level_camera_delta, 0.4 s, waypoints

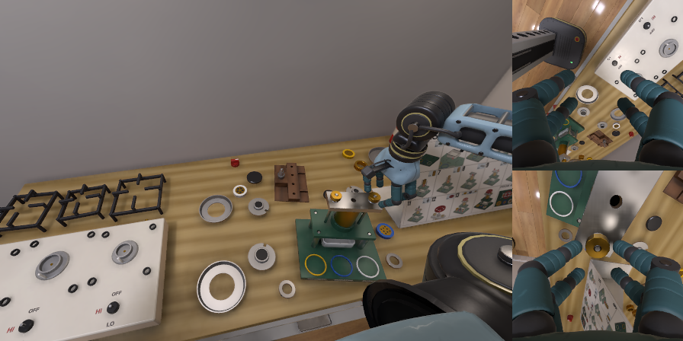R 307 433 343, 8 100 3, -37 0 93, 33, tips 19 -24 131, 19 25 131, -19 24 131, -19 -24 131. L -332 244 25, 0 100 0, -74 0 67, 49, tips 19 33 131, 19 -33 131, -19 -33 131, -19 33 131. Base. Head -29 46. Camera 668, 0 72 70, 100 0 0

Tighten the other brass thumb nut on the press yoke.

R500504500500501500493t500505500i500495500m500495500r500505500 L500500499500499500501t500500500i500500500m500500500r500500500 B500500500 E501500
